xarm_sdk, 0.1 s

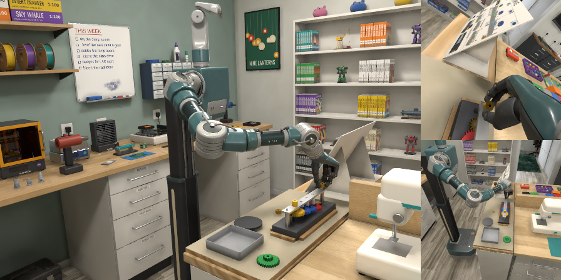R 564 16 116, -1 -1 -100, 36 93 -1, 13, tips 16 33 124, 24 62 125, 6 60 125, -10 40 60, -21 40 54. Base. Camera 990 -1192 550, -59 78 -20, 80 60 -5
arm.set_servo_cartesian([564.0, 15.9, 115.7, -179.2, -0.3, 158.6])
arm.set_gripper_position(114)
arm.move_thumb(15.8, 33.0, 124.0)
arm.move_index(24.3, 61.7, 125.5)
arm.move_middle(5.8, 60.2, 124.7)
arm.move_ring(-9.8, 40.5, 59.5)
arm.move_little(-21.3, 40.3, 53.7)
base.move(0.0, 0.0, 0.0)

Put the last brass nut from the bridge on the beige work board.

arm.set_servo_cartesian([564.2, 16.7, 115.2, -179.7, -0.6, 181.6])
arm.set_gripper_position(2)
arm.move_thumb(16.2, 44.3, 121.2)
arm.move_index(22.9, 53.6, 123.4)
arm.move_middle(5.8, 56.2, 123.4)
arm.move_ring(-9.8, 41.5, 56.5)
arm.move_little(-21.3, 41.3, 52.3)
base.move(0.0, 0.1, 0.0)
